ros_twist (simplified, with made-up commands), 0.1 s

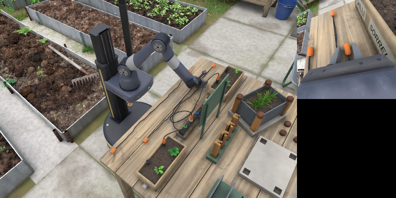R 510 322 21, 1 80 -60, 100 -1 1, 36. Base. Camera 1018 -818 1220, -45 48 -75, 77 63 -6

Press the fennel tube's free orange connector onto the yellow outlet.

twist: {linear: {x: -0.001, y: 0.000, z: -0.033}, angular: {x: 0.00, y: 0.00, z: 0.00}}
gripper: {position: 0.036}
cmd_vel: {linear: {x: 0.000, y: 0.000}, angular: {z: 0.00}}
